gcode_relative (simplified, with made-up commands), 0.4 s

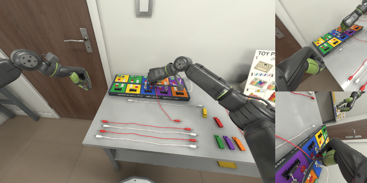R 622 -28 76, 53 12 -84, -20 98 1, 0, tips 14 36 125, 16 57 127, 6 45 65, -10 42 58, -22 41 52. L 467 288 144, -10 -37 -92, -96 27 -1, 0, tips 14 -41 123, 17 -52 125, 6 -44 68, -10 -41 60, -22 -40 55. Base. Head 6 42. Camera 105 10 468, 74 7 -67, 10 -100 0

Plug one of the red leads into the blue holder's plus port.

T1 G91 G1 X0.4 Y-1.0 Z-6.0 A5.3 B1.0 C0.2 S0.0
T2 G91 G1 X-0.1 Y-0.3 Z0.2
